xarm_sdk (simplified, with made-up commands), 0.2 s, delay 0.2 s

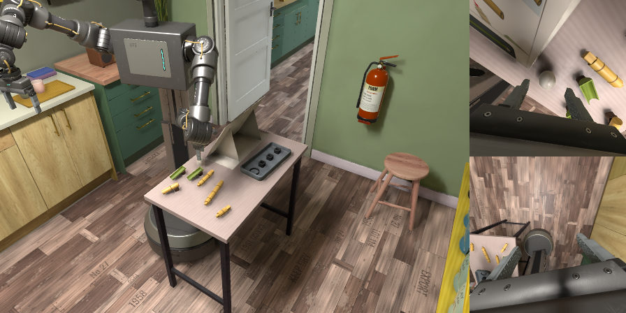R 577 -307 516, 0 0 -100, 0 -100 0, 110. L 122 213 72, 0 0 -100, 99 16 0, 70. Base. Camera 1464 804 1134, -77 -23 -60, -28 96 -1
right.set_servo_cartesian([577.4, -307.2, 516.4, -180.0, 0.0, 0.0])
right.set_gripper_position(850)
left.set_servo_cartesian([122.3, 213.5, 72.2, -179.9, -0.2, 99.0])
left.set_gripper_position(541)
base.move(0.0, 0.0, 0.0)

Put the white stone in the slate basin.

right.set_servo_cartesian([577.3, -306.7, 516.6, -180.0, 0.0, 0.0])
left.set_servo_cartesian([123.1, 211.0, 36.2, -179.8, 0.2, 99.0])
left.set_gripper_position(414)
base.move(-0.1, 0.0, 0.0)
